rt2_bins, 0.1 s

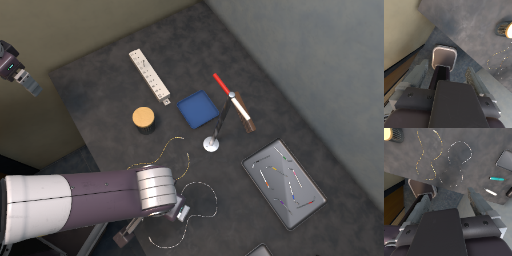R 325 -492 303, 0 0 -100, 0 -100 0, 94. L 414 -2 288, 0 0 -100, 0 -100 0, 94. Base. Camera 304 -547 922, 32 12 -94, 47 -88 5

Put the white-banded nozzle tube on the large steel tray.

0 128 128 128 128 128 128 0 128 128 128 128 128 128 0 124 116 138
